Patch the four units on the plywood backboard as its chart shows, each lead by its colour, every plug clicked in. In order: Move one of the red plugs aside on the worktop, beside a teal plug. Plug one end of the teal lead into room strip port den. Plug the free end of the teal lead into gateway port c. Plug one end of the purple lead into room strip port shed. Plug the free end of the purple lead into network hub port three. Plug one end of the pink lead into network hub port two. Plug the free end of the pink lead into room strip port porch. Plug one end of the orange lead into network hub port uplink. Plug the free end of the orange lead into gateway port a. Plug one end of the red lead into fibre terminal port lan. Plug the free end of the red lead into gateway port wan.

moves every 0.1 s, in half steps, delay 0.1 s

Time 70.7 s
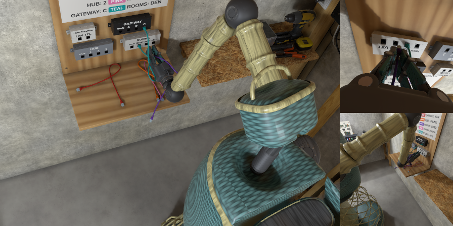C556 R518804540452482586413494450012e590702499

hold
hold
hold
hold
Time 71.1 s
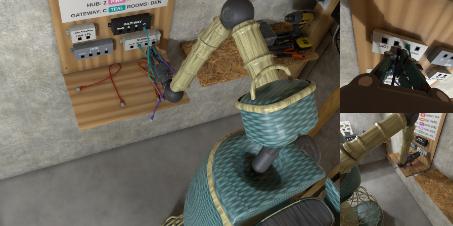C556 R518804541452481586412501452012e586702497

R497498511499500499500
R494496524
R491496526499502499500
R492500521
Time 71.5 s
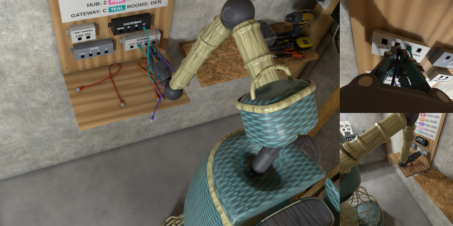C556 R517804544452482586412501452012e587701497

R492500515
R495498510
R497498505
R498496504
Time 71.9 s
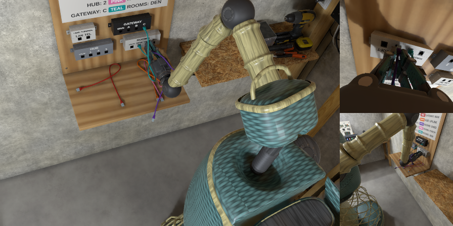C556 R516804547453482586412501452012e587702497

R498494504
R500492506
R503492506
R503496506e510502502
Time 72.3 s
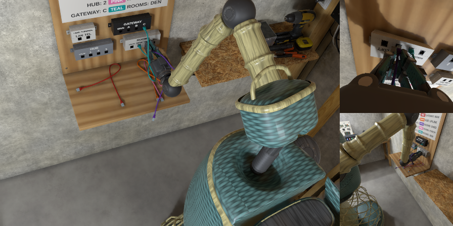C556 R516803547453483587412501452012e587701496

R504498507503500500500
R504498507
R501500504505506503500
R498504504510512505500
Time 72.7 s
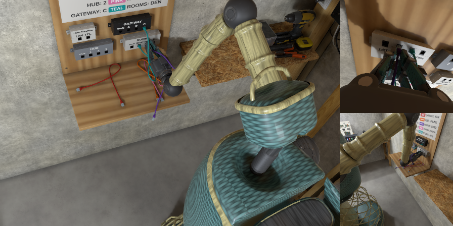C556 R517803547452482586413501451012e589701497

R496504504512512505500
R496504501512512505500
R496504501510510505500
R497504503507506502500
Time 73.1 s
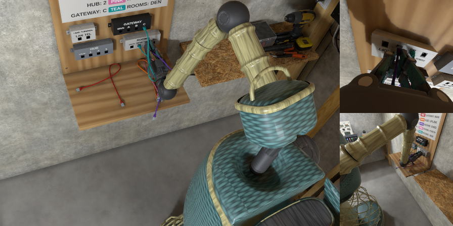C556 R515804548461473588408501460012e584707498

R499502501
hold
hold
R497502505504502502500
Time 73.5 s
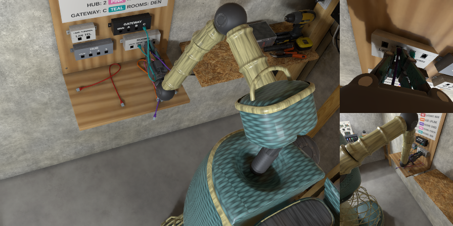C556 R515805548462471588408502461012e582710498

R495504510508504503500
R495502510504504502500
R495502510497502500500
hold
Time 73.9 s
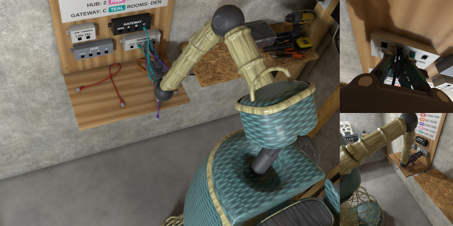C556 R515805549465467588407502463012e581712498

R497502508
R499502501
R503502495
R503502492
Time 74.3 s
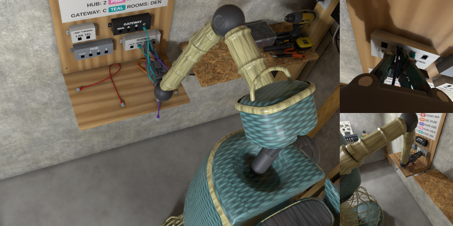C556 R515805549465468588407501463012e581712498

hold
hold
R503502492499500499511
hold
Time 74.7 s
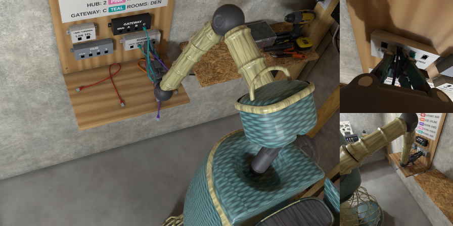C556 R515805549465468588407501463012e581712498

hold
hold
R500502497497500500500
R503504489496500498500
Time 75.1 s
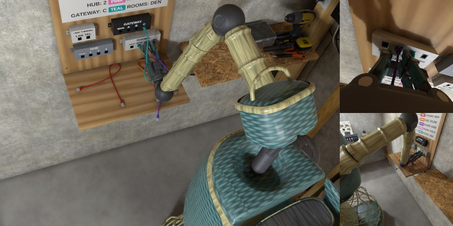C556 R515805548465469588407502463023e581711498

R505516485490500495500
R502534485483500493500
R500548482475500490500
R497552479470500487500
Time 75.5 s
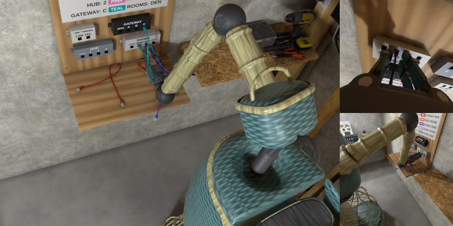C556 R516810545464478591407502463023e582711498

R496546469467500487500
R496534453463500485500
R503516444461500484500
R516496437463498485500
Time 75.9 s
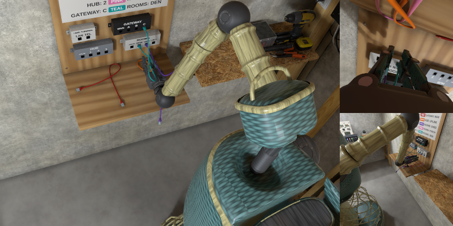C556 R515819536463506593407501463023e585708498

R520490447472498490500e541450495
R511494474486500494500e523476498
hold
hold
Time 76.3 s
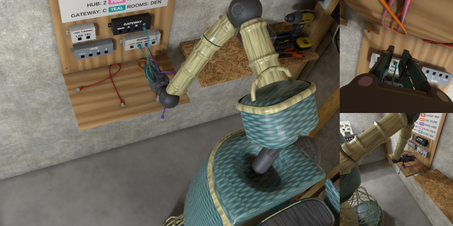C556 R518818528464524590407501463023e592698497

hold
hold
R500498500
R500498503
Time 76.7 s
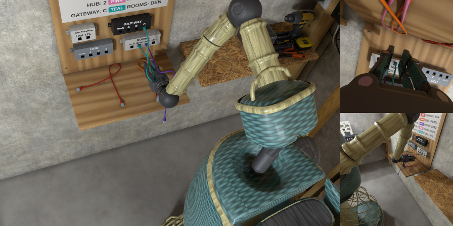C556 R518818528464524590407502463023e592698497

hold
hold
hold
hold
